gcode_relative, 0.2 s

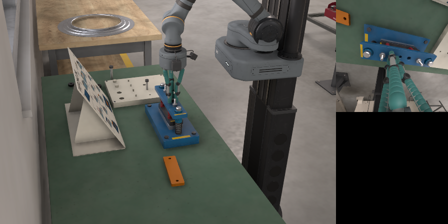R 373 116 142, 0 1 -100, 86 -51 0, 13. Base. Camera 685 1518 879, -18 -86 -48, -98 20 1

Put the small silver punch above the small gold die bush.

G91 G1 X0.0 Y0.0 Z0.0 A0.0 B0.0 C0.0 S27.7
